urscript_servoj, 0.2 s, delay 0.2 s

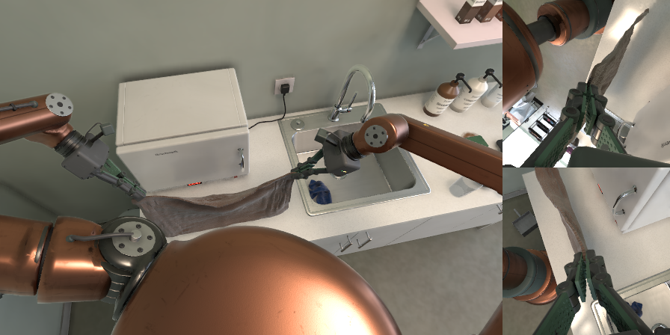R joints 86 47 -88 99 -61 50 -64, 440 69 1259, -16 54 -83, 87 47 14, 2. L joints 59 139 -84 133 149 -65 118, 187 433 1282, 0 -62 -79, 73 54 -42, 2. Torso joints 668. Camera 41 29 1951, 45 21 -87, 43 -90 0
servoj([1.5071, 0.8236, -1.5283, 1.7362, -1.0565, 0.8732, -1.1256]) # right
rq_move(251) # right
servoj([1.0241, 2.4222, -1.4604, 2.3262, 2.6047, -1.1409, 2.0525]) # left
rq_move(251) # left
set_torso([0.668])

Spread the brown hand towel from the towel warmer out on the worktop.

servoj([1.5075, 0.8228, -1.5282, 1.7348, -1.0548, 0.8755, -1.1262]) # right
rq_move(255) # right
servoj([1.0236, 2.4215, -1.4600, 2.3253, 2.6053, -1.1420, 2.0543]) # left
rq_move(254) # left
